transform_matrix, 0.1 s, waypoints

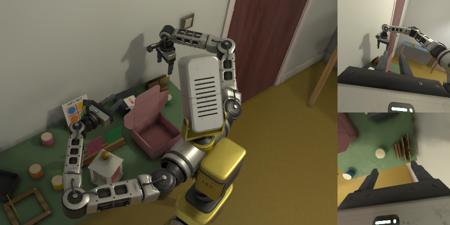R 499 -391 204, 0 0 -100, 94 -35 0, 90. L 415 54 390, 0 -100 0, -100 0 0, 30. Base. Camera -332 820 1592, 35 -54 -76, -79 -61 7
right matrix: 0.349 0.937 -0.004 0.499 0.937 -0.349 0.000 -0.391 -0.001 -0.004 -1.000 0.204; gripper: 0.090
left matrix: 0.002 -1.000 0.003 0.415 0.002 -0.003 -1.000 0.054 1.000 0.002 0.002 0.390; gripper: 0.030
base: 0.000 0.000 0.000

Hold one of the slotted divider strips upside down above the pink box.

right matrix: 0.378 0.926 0.001 0.530 0.926 -0.378 0.002 -0.407 0.002 0.000 -1.000 0.136; gripper: 0.082
left matrix: 0.002 -1.000 0.003 0.415 0.003 -0.003 -1.000 0.055 1.000 0.002 0.003 0.390
base: 0.000 0.000 0.001
